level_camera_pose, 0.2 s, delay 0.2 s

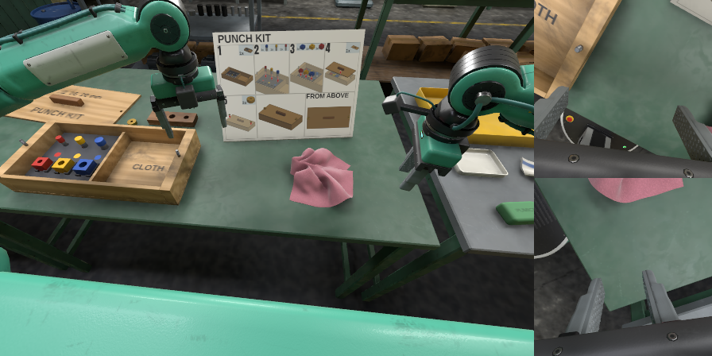R 291 377 291, -1 100 0, 31 0 95, 40. L -159 343 407, 0 100 -1, 95 0 31, 110. Base. Head 6 53. Camera 1321, 0 80 60, 100 0 0
R573594323499600500531500595040 L460586352500600499595500531110 B500500500 E500500

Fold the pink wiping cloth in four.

R568599331499600500533500594040 L469589349500600499597500525084
